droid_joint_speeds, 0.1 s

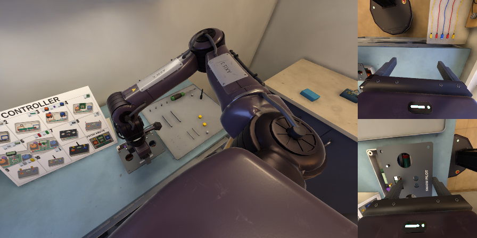R joints 95 38 -113 114 -70 -4 85, 398 -135 80, 0 0 -100, -99 17 0, 79. L joints 149 68 -139 136 -81 19 137, 337 279 232, 0 0 -100, 24 97 0, 110. Torso joints 767. Base. Head -46 52. Camera 108 -53 652, 43 -45 -78, -72 -70 0

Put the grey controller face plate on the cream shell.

[-0.02, -0.06, 0.01, -0.35, 0.03, 0.10, -0.28, 0.37, -0.01, -0.01, 0.00, -0.01, 0.01, 0.00, 0.00, 0.00, 0.000, 0.000, 0.000, 0.00, 0.00, 0.00]
